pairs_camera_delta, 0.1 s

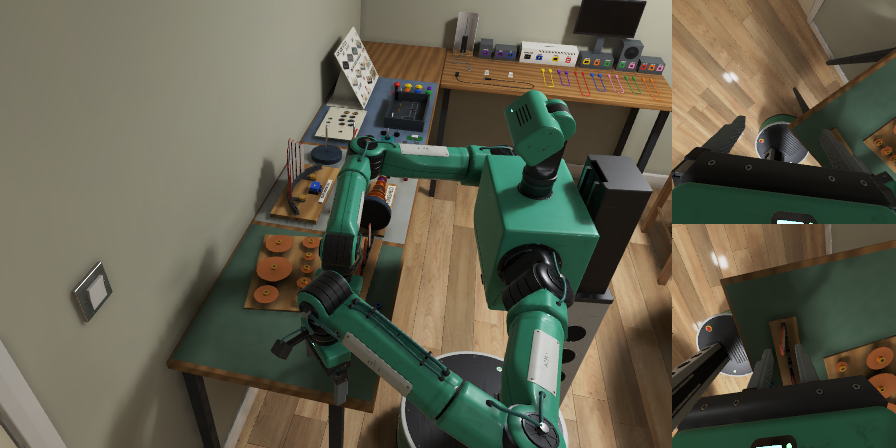R 3 220 1271, -2 78 62, -97 -17 19, 32. L -20 286 981, -1 78 62, -46 -55 69, 110. Base. Camera 1116, 1 -78 -62

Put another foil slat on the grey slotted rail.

R: position x=+0 y=+3 z=+3 | L: position x=+0 y=+0 z=+0 rotation rx=-0.1 ry=+0.0 rz=+0.0 | base forward=+0 left=+0 turn_left=+0.0
